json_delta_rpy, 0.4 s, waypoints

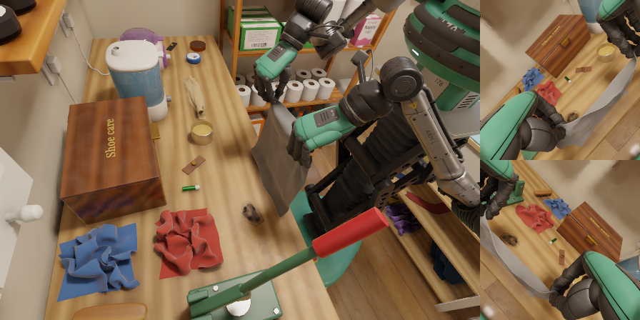R 385 -110 226, -14 1 -99, 96 25 -13, 0, tips 16 35 124, 22 47 125, 8 47 125, -12 47 122, -28 49 109. L 379 79 226, -13 -1 -99, -96 25 12, 0, tips 13 -48 122, 19 -56 126, 3 -54 125, -12 -47 122, -27 -49 109. Base. Camera 647 362 614, -24 -58 -78, -96 27 10

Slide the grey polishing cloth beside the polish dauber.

{"right": {"position": {"x": -51.9, "y": -0.3, "z": -4.9}, "rotation": {"roll": -0.7, "pitch": 2.4, "yaw": 0.0}, "thumb": {"thumb_x": 2.2, "thumb_y": 25.3, "thumb_z": -10.9}, "index": {"index_x": -3.1, "index_y": -15.4, "index_z": -7.6}, "middle": {"middle_x": -2.4, "middle_y": -7.8, "middle_z": -4.4}, "little": {"little_x": 0.1, "little_y": 0.5, "little_z": 0.0}}, "left": {"position": {"x": -52.2, "y": -0.4, "z": -4.4}, "rotation": {"roll": 0.7, "pitch": 2.8, "yaw": -0.4}, "thumb": {"thumb_x": 5.0, "thumb_y": -21.6, "thumb_z": -10.8}, "index": {"index_x": 0.4, "index_y": 19.3, "index_z": -7.9}, "middle": {"middle_x": 1.3, "middle_y": 8.3, "middle_z": -4.0}, "ring": {"ring_x": 0.0, "ring_y": -0.9, "ring_z": 0.0}}}
